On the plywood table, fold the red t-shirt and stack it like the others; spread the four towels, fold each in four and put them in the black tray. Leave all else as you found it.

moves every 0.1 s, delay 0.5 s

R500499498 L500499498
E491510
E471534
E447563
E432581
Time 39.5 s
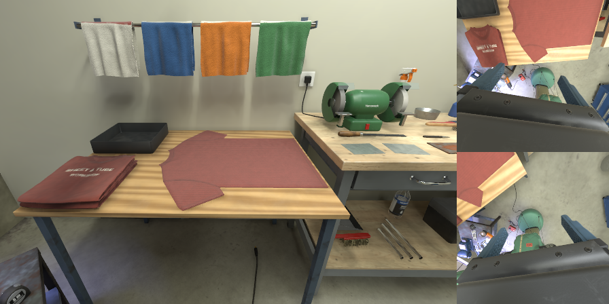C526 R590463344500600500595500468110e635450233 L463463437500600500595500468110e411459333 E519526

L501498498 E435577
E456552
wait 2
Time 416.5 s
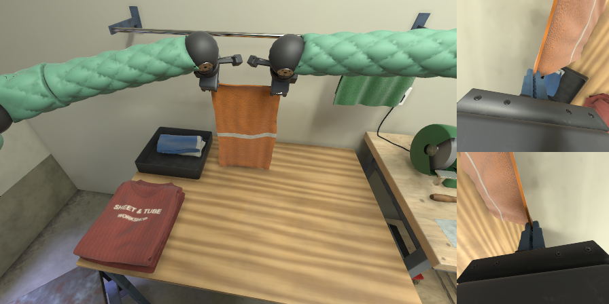C541 R541581415510571570510430570003e651527328 L490581423511571569490570430002e365557344 E500541

R495523470494500500500 L495523471495500501500e496511496
R495524472494500500500 L496524472494500501500e495513496
R495525472494500501500 L495525471493500501500e496513496
R496525472494500501500 L495526472493500501500e497514496
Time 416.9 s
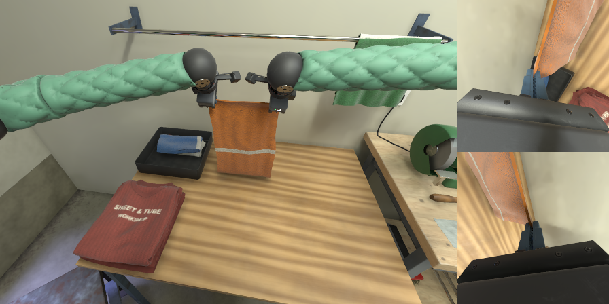C541 R539591404509576564511435575003e652531328 L488591411510576564489564424002e362561342 E500541

R496527470493500501500 L496527471494500501500e497513496
R495528470493500501500 L496527470494500501500
R496527472494500501500 L495527471494500501500
R496528471494500501500 L495528472493500501500
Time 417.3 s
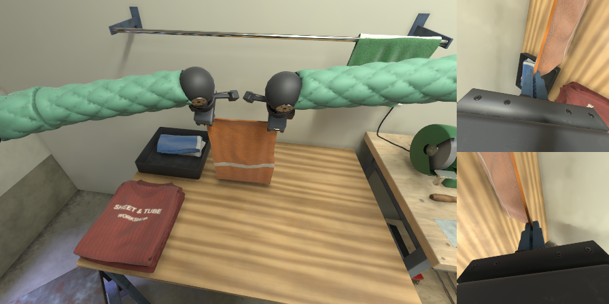C541 R537602392508581557512442581003e652534329 L486602399509581557488558419002e359565340 E500541

R496528471494500501500 L496529472493499501500
R495529471493500500500e494516507 L496528471494500501500
R495529471494500500500e494516507 L495529470494500501500
R495528471496500501500e496517505 L495529471496500500500
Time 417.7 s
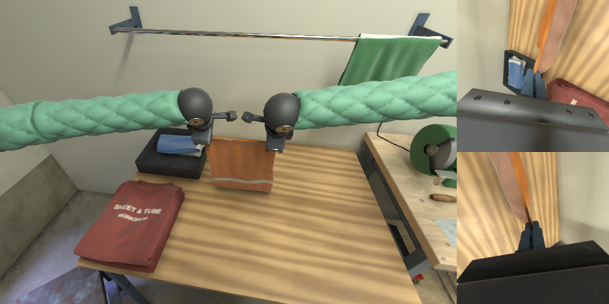C541 R535613381507586551512449585003e652540330 L485612388508586551487552415002e356570337 E500541

R496529470497500501500 L496530471497500500500
R496530470 L496529470
R496530470499500500500 L496529470
R496531470499500500500 L496531470498500500500e496517491
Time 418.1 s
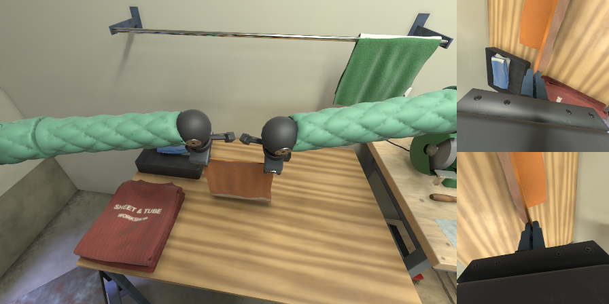C541 R534626369507590543513457589003e651547332 L483625376507590543487544411002e354577334 E500541

R495530471498500500500 L495531471e498516491
R495529471 L495529471498500501500
R496529471 L496529471
R497529471502500500500e489525505 L496529471502500500500
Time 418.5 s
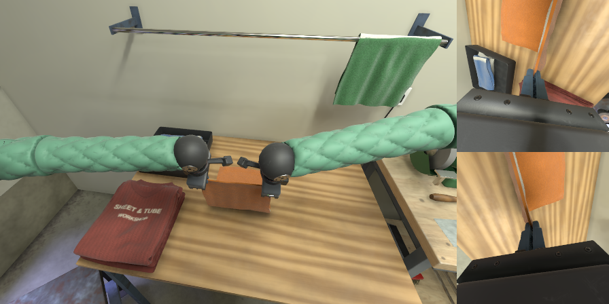C541 R532639357506592540513460591003e649556334 L481639364506591540487540409002e352585330 E500541

R496528471504500499500 L496528471504500499500
R495528471505500499500 L496527471505500499500
R496526473506500499500 L496526473506500499500
R497525474506500499500 L496525474507500499500
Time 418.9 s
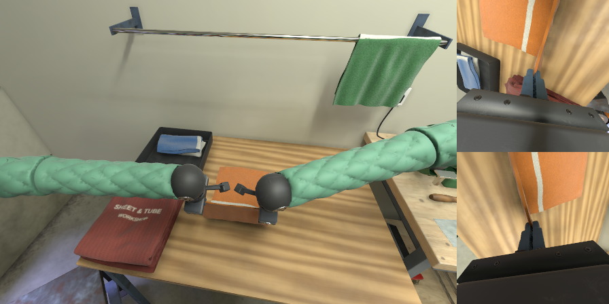C541 R530654343506592538513461591003e646568337 L479654350506592538487538409002e351593326 E500541

R497523475506500499500e484529504 L496523476506500499500e498518487
R497521478507500499500e483526504 L497520478506500499500e499516489
R498519480508500499500e483527502 L498519479507500499500e499517488
R498517481508500499500e483526501 L498517481508500499500
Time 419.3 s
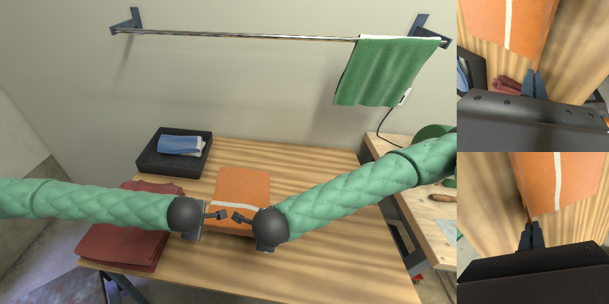C541 R528667331507589545513454588003e639581339 L477667339507589545487545412002e349603320 E500541

R498515483508500499500 L498515483508500499500
R498514484508500499500 L498514484508500499500
R499511487507500499500 L499511487508500499500
R500506492 L500506492
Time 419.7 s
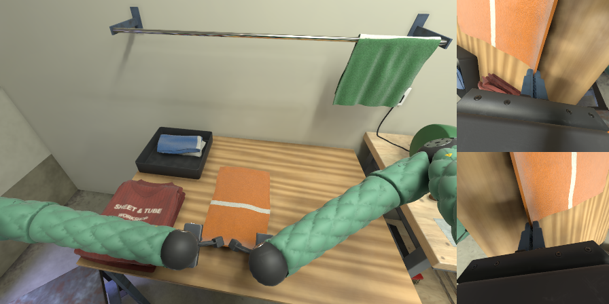C541 R527675323508585553512447584003e632594341 L476675330508585552488553416002e348611314 E500541

L500501497502500500500
R501499499501500500500
hold
L501499499
